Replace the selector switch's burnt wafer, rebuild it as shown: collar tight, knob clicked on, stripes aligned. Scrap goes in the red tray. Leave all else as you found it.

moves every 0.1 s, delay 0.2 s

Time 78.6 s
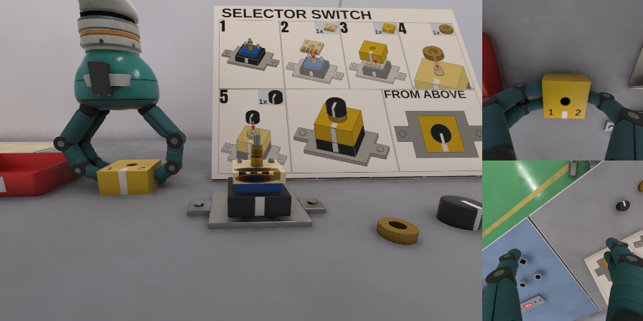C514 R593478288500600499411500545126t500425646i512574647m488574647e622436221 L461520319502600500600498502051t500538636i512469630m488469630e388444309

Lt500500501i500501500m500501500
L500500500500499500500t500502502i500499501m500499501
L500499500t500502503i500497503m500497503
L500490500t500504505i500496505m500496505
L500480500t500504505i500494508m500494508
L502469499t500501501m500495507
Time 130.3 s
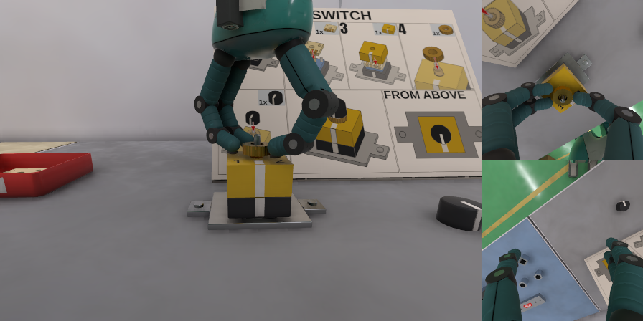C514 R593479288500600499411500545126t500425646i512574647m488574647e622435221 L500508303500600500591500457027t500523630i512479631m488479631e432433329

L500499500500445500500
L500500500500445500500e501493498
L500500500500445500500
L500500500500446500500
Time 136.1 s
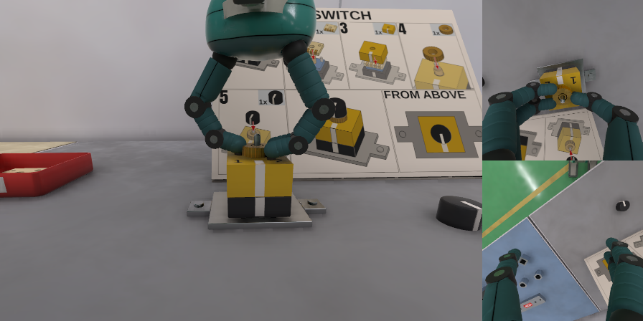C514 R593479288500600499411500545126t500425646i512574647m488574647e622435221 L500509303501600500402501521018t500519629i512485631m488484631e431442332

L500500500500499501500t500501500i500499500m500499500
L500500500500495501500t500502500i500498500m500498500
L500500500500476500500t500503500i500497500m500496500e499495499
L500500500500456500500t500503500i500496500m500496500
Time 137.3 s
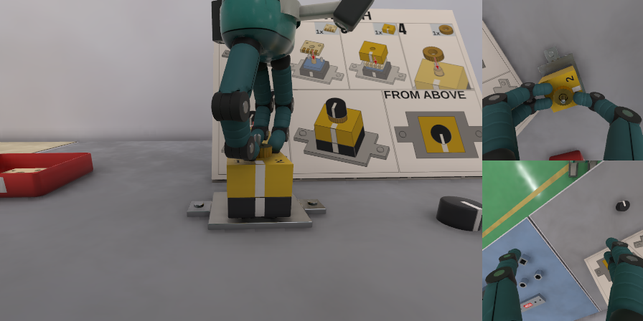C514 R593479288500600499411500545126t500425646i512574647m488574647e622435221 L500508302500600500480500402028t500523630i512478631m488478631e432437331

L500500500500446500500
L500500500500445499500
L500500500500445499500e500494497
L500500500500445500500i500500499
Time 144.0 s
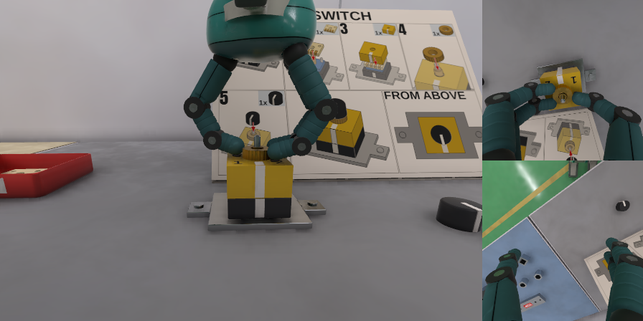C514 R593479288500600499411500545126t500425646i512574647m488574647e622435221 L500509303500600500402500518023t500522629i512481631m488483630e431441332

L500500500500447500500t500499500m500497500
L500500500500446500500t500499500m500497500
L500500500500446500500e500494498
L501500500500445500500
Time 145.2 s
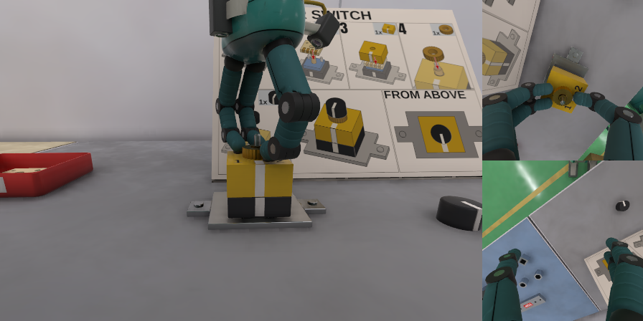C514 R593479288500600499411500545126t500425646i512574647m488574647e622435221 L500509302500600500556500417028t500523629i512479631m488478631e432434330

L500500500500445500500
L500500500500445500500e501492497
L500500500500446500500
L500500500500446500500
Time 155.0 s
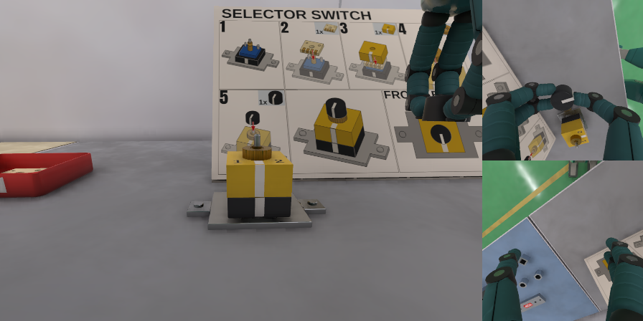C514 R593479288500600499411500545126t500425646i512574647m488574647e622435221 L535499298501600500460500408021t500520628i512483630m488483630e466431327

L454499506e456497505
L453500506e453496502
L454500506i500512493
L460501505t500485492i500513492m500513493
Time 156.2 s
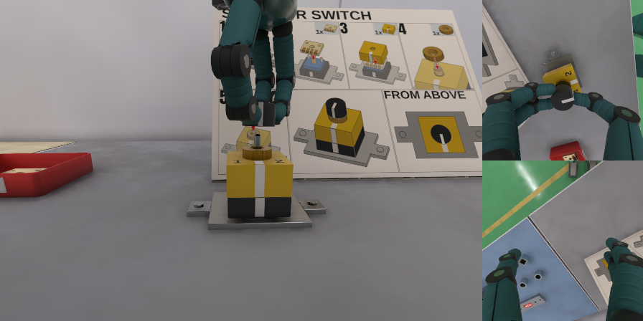C514 R593479288500600499411500545126t500425646i512574647m488574647e622435221 L500502303500600500461500408021t500520628i512483630m488482630e431433329

hold
L500501500
L500502500500499500500
L499505500
L500507500500499500500
L500508500
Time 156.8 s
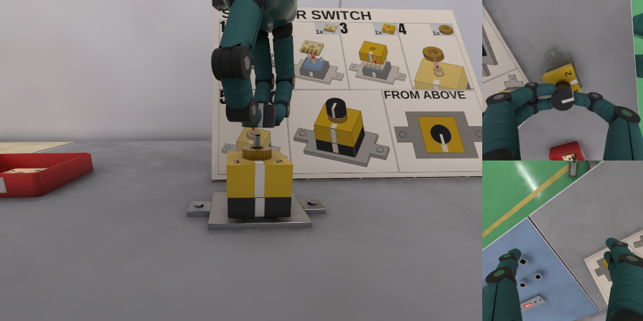C514 R593479288500600499411500545126t500425646i512574647m488574647e622435221 L500502302500600500462500408021t500520628i512483630m488482630e431433329

L500507500
L500505500
hold
hold
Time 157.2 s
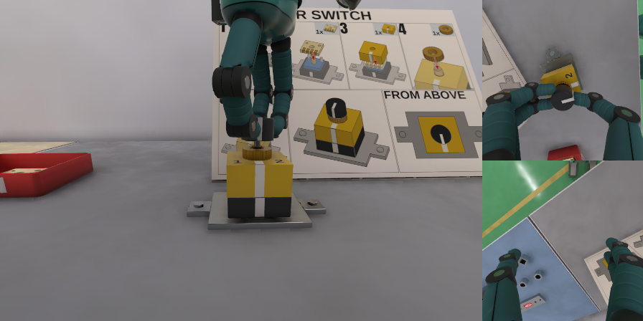C514 R593479288500600499411500545126t500425646i512574647m488574647e622435221 L500505302500600500462500407021t500520628i512483630m488482630e431435330

hold
L500503500
L500506500e501499500
L500508500t500486493i500513492m500512493
L500510500500500500500t500484492i500514492m500514493
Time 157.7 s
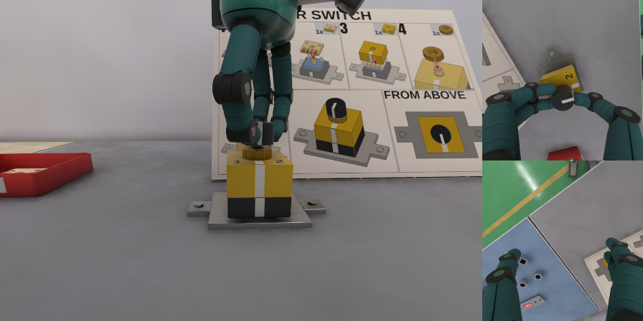C514 R593479288500600499411500545126t500425646i512574647m488574647e622435221 L500506303500600500462500407021t500520628i512483630m488482630e431435330

L500511500t500482490i500515492m500516492
L500511499t500481489i500516492
hold
hold
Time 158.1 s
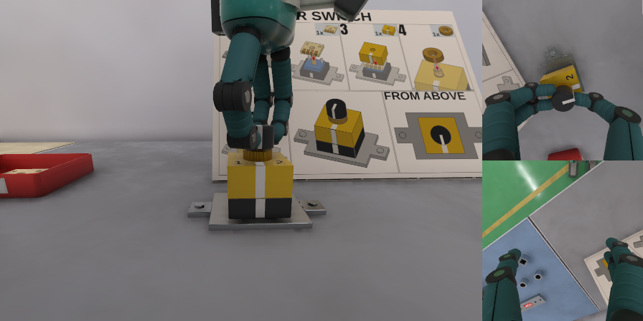C514 R593479288500600499411500545126t500425646i512574647m488574647e622435221 L500507303501600501462501407021t500521628i512483629m488482629e431435330

L500508499
L500504499
L500501499
L501498499
L501497499
L501496499
hold
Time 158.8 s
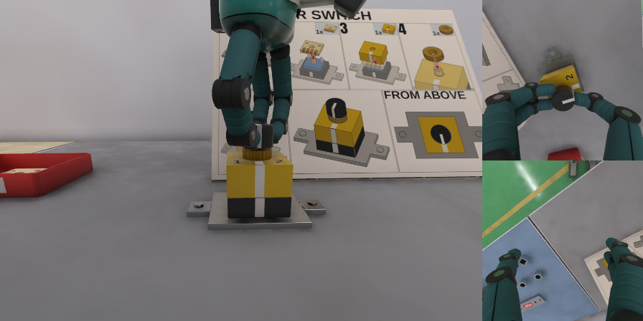C514 R593479288500600499411500545126t500425646i512574647m488574647e622435221 L500506302500600500462501407020t500520629i512483630m488482630e431434330

Li500517490m500517490
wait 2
Lt500490495i500509496m500509496
Lt500499500i500501500m500501500
L501496500499499500500t500502500i500499500m500499500
L501497500t500503500i500497500m500497500
Lt500503498i500496499m500496499
L500497500t500507500i500492499m500492499
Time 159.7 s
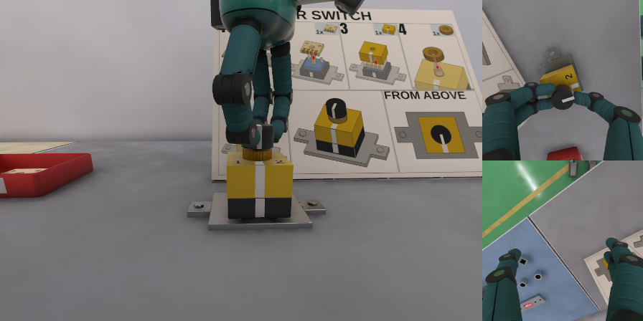C514 R593479288500600499411500545126t500425646i512574647m488574647e622435221 L500505302500600500463500407025t500523630i512481631m488481631e431434330

L500490500t500511501i500489500m500489500
L499481500t500508501m500492500
L497471501t500503500
L493466502m500498500e488486491
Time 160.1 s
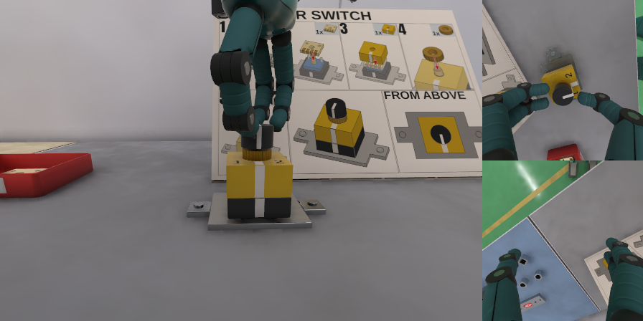C514 R593479288500600499411500545126t500425646i512574647m488574647e622435221 L500501302500600500463500407044t500532630i512471630m488471630e430433329

L487467504e482487489
L480472507e475493489
L473480511e468498488
L466488513
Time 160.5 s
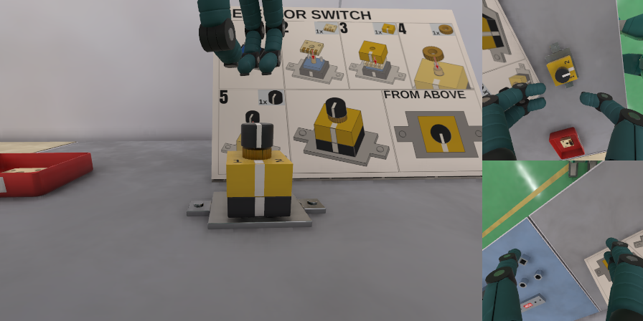C514 R593479288500600499411500545126t500425646i512574647m488574647e622435221 L495487304500600500463500407046t500532630i512469631m488469630e422428325

L458494516
L454499518
L456500517500501500500
L463501514
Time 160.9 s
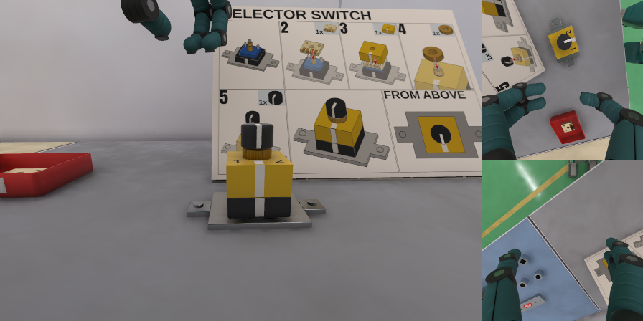C514 R593479288500600499411500545126t500425646i512574647m488574647e622435221 L478483311501600500463500407046t500532630i512469631m488469630e403432317

L474503510
L484504507
L492503504
hold
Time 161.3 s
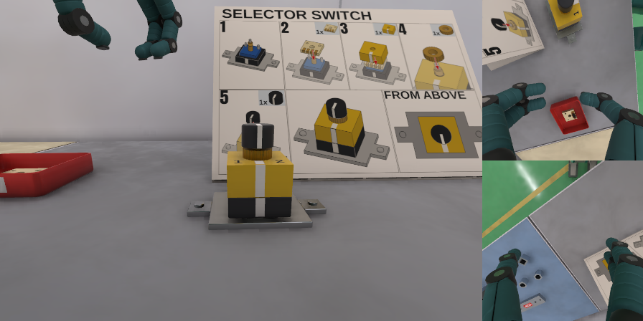C514 R593479288500600499411500545126t500425646i512574647m488574647e622435221 L465484316501600500462500407046t500532630i512469631m488469630e391437309

hold
hold
hold
hold
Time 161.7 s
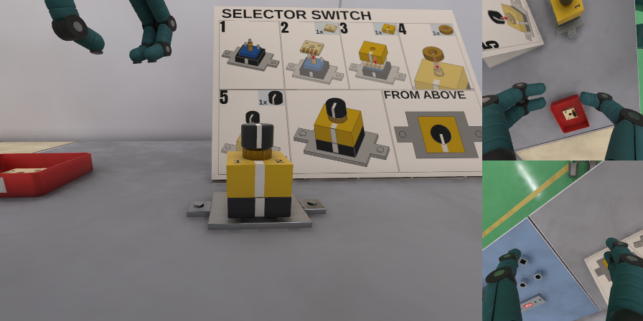C514 R593479288500600499411500545126t500425646i512574647m488574647e622435221 L465485317500600500462500407046t500532630i512469631m488469630e390437309

hold
hold
hold
hold
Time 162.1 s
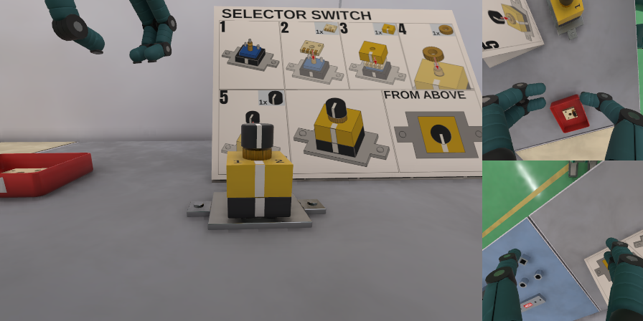C514 R593479288500600499411500545126t500425646i512574647m488574647e622435221 L465485317500600500462500407046t500532630i512469631m488469630e391437309

done
